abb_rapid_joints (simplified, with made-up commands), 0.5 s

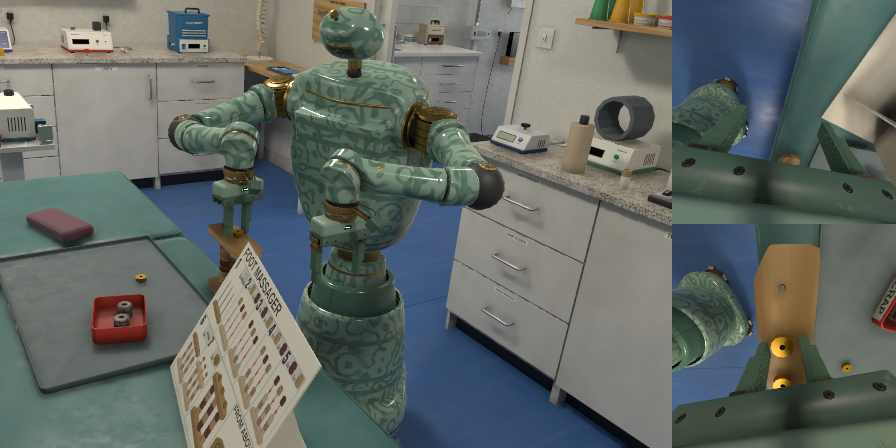R joints 87 17 -75 97 121 -127 -138, 489 -40 879, 0 -1 -100, 98 -17 1, 35. L joints 92 50 -77 98 124 -119 -23, 536 274 896, 0 1 -100, 94 -34 0, 88. Torso joints 235. Base. Camera 1511 901 1463, -78 -51 -37, -57 82 8
T_ROB_R: MoveAbsJ [87.2,17.5,-75.5,97.5,121.2,-127.2,-138.0], v10, fine, tool0;
T_ROB_R: g_MoveTo 35.4;
T_ROB_L: MoveAbsJ [92.1,49.8,-77.0,97.9,123.7,-118.8,-23.0], v10, fine, tool0;
T_ROB_L: g_MoveTo 87.5;
Set_torso [234.6];
Set_base [0.0,0.0,0.0];

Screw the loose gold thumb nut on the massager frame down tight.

T_ROB_R: MoveAbsJ [86.8,17.3,-75.1,97.4,121.2,-127.7,-140.7], v10, fine, tool0;
T_ROB_R: g_MoveTo 21.4;
T_ROB_L: MoveAbsJ [92.1,49.8,-77.0,97.8,123.6,-118.8,-23.0], v10, fine, tool0;
